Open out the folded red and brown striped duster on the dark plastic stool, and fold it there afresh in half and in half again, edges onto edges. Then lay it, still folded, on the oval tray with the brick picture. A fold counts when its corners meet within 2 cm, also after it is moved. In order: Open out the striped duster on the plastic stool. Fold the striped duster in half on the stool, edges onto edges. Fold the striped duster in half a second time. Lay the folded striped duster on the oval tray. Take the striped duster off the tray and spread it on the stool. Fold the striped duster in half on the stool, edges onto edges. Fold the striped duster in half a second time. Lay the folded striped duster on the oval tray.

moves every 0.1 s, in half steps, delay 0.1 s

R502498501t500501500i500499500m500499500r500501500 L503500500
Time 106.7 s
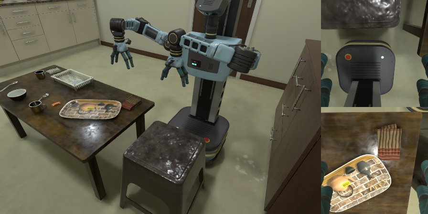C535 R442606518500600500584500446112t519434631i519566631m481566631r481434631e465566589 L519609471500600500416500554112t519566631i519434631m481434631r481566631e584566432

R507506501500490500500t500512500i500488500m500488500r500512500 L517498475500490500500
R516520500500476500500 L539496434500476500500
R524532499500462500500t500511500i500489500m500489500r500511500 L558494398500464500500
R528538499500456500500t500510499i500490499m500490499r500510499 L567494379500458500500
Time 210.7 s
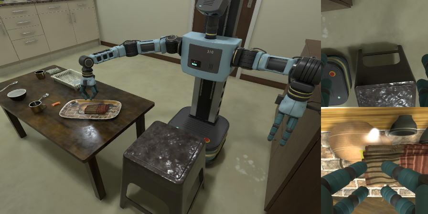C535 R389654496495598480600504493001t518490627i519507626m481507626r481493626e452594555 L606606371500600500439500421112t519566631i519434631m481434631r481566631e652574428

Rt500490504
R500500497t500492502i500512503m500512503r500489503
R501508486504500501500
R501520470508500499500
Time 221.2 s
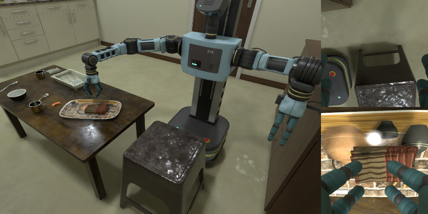C535 R398645499495599488600505493029t518477631i519523631m481522631r481478631e452590564 L606606371500600500439500421112t519566631i519434631m481434631r481566631e652574428

R523432529
R513464516
hold
hold
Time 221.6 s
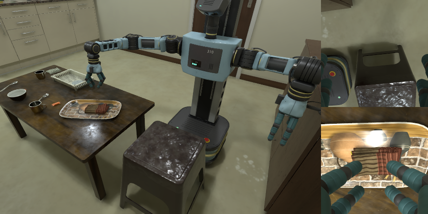C535 R401634503495599488600504493029t518477631i519523631m481522631r481478631e453588568 L606606371500600500439500421112t519566631i519434631m481434631r481566631e652574428

hold
R487530484
R473560469
R461586456
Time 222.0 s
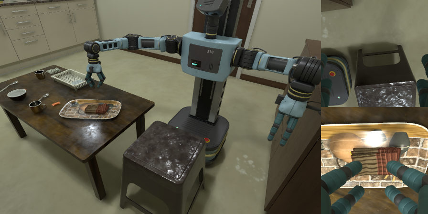C535 R400636502495599488600504493029t518477631i519523631m481522631r481478631e453589565 L606606371500600500439500421112t519566631i519434631m481434631r481566631e652574428

R457592454
R459594455
R464590459
R473576469
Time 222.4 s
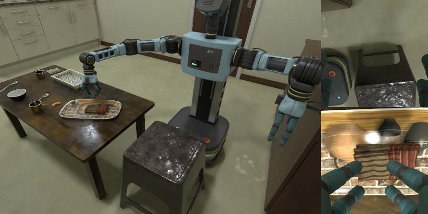C535 R393652494496599488600503493029t518477631i519523631m481522631r481478631e452595550 L606606371500600500439500421112t519566631i519434631m481434631r481566631e652574428

R485558480
R493544492
R498538499
R500526500
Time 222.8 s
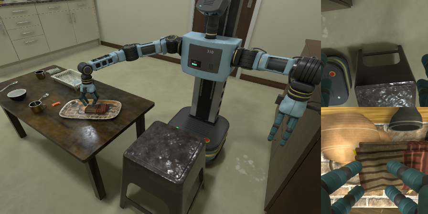C535 R390663491496599488600503493029t518477631i519523631m481522631r481478631e453598543 L606606371500600500439500421112t519566631i519434631m481434631r481566631e652574428

hold
R502502501
hold
hold
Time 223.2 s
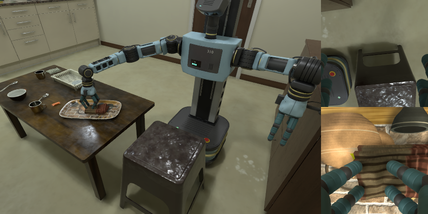C535 R390665491495599488600504493029t518477631i519522631m481522631r481478631e453599543 L606606371500600500439500421112t519566631i519434631m481434631r481566631e652574428

Rt500505500i500495500m500495500r500505500
hold
Rt500505500m500495500r500505500
Rt500505500i500495500m500495500r500505500
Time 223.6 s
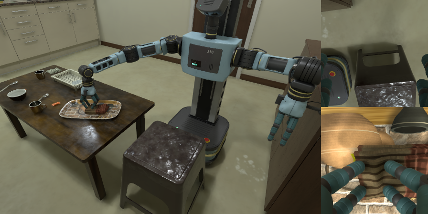C535 R390665491495599488600504493021t518482631i519519631m481518631r481482631e453599543 L606606371500600500439500421112t519566631i519434631m481434631r481566631e652574428

Rt500505500i500495500m500495500r500505500
Rt500505500i500495500m500495500r500505500
Rt500505500i500495500m500495500r500505500
Rt500505500i500495500m500495500r500505500
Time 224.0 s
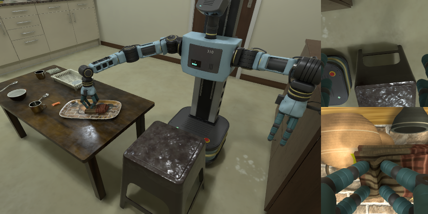C535 R390665491495599488600504493011t518487631i519514631m481513631r481487631e453599543 L606606371500600500439500421112t519566631i519434631m481434631r481566631e652574428

Rt500505500i500495500m500495500r500505500
Rt500506500i500495500m500495500r500505500
Rt500506500i500494500m500495500r500506500
Rt500506499i500494499m500494499r500506499
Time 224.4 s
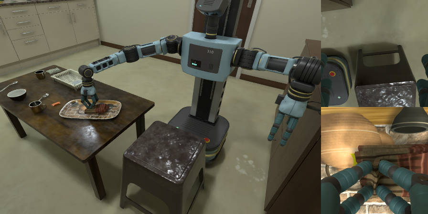C535 R390665491495599488600504493004t518492632i519512632m481509632r481491632e453599543 L606606371500600500439500421112t519566631i519434631m481434631r481566631e652574428

Rt500507499i500492499m500493499r500507499
Rt500503499i500496499m500492499r500508499
Rt500509496i500487495m500488495r500512495
Rt500520489i500471484m500472484r500528484
Rt500528482i500460471m500461470r500539470
Rt500530480i500458468m500459467r500542467
Rr500541467
R503496505
R508492509
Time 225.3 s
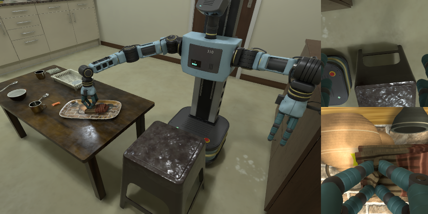C535 R390665491495599488600504493000t518494632i519510632m481508633r481493633e453599543 L606606371500600500439500421112t519566631i519434631m481434631r481566631e652574428

R512490514e495490529
R513490516
R513494516
R513498516
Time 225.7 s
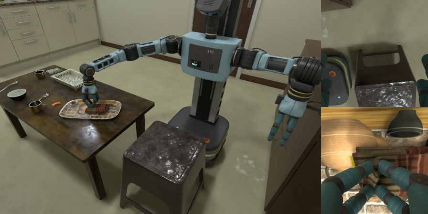C535 R392664493495599488600504493000t518494632i519510632m481508633r481493633e452598549 L606606371500600500439500421112t519566631i519434631m481434631r481566631e652574428

R515502517
R513502516
R510500510
hold
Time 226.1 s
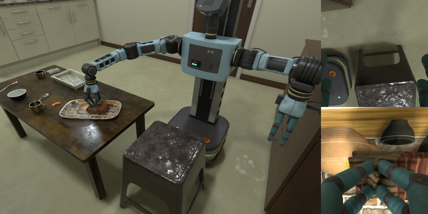C535 R394664495495599488600504493000t518494632i519510632m481508633r481493633e452597553 L606606371500600500439500421112t519566631i519434631m481434631r481566631e652574428

hold
hold
R502508501
R503516502
R505516507
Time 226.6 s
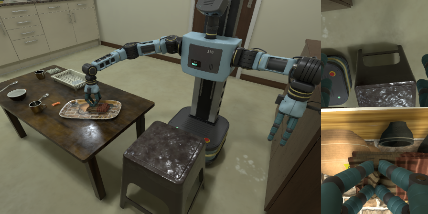C535 R394665495495599488600504493000t518494632i519510632m481508633r481493633e452598553 L606606371500600500439500421112t519566631i519434631m481434631r481566631e652574428

R505510509
R507504513
R506502515
hold
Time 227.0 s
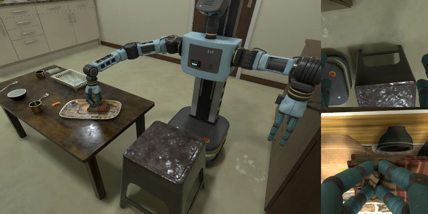C535 R395666497495599488600504493000t518494632i519510632m481508633r481493633e452598556 L606606371500600500439500421112t519566631i519434631m481434631r481566631e652574428

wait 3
Rt500525484i500462473m500463472r500537472
Rt500510493i500480488m500481487r500519487
Rt500490498i500504497m500506497r500494497
Rt500483499i500513499m500515498r500485498
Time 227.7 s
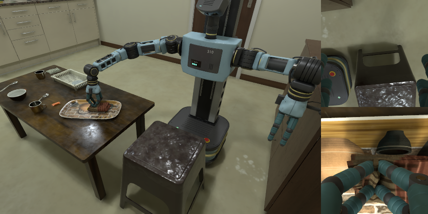C535 R395666498495599488600504493002t518492631i519510631m481509632r481492632e452598556 L606606371500600500439500421112t519566631i519434631m481434631r481566631e652574428

Rt501482500i500516500m500517499r500483499
R502500501t501485500i500516500m500514500
Rt500496500i500513500m500509500
Rt500501500i500509500r500498500
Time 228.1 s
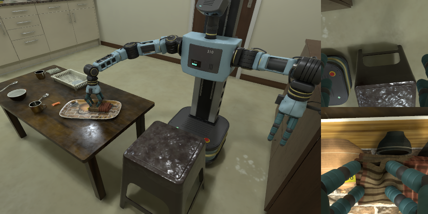C535 R395667498495599488600504493034t519474630i519524630m481524630r481476631e452598556 L606606371500600500439500421112t519566631i519434631m481434631r481566631e652574428

R502492501t500505499i500494499m500494499r500508498
R502480501t500513496i500476493m500478493r500522493
R502466501t500521492i500463485m500465485r500534485
R503460502t500519492i500468485m500469485r500529485
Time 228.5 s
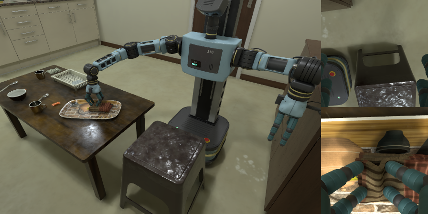C535 R395664498495599488600504493007t519486627i519509626m481508626r481493626e452597557 L606606371500600500439500421112t519566631i519434631m481434631r481566631e652574428

R507448508t500509498i500485495m500486495r500513495
R515428517t500504501i500495500m500495500r500505500
R523410526t500501502i500499502m500499502r500501502
R529402531t500500501i500500502m500501502r500500502
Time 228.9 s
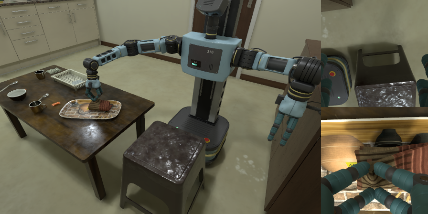C535 R397653500495599488600504493003t519488629i519506627m481507627r481494627e453593562 L606606371500600500439500421112t519566631i519434631m481434631r481566631e652574428

R531400532i500501501r500499501
R531398532t500500501i500501501m500502501r500498501
R526416528t500499501i500502501m500502501r500497501
R516448518i500503502m500503502r500497502
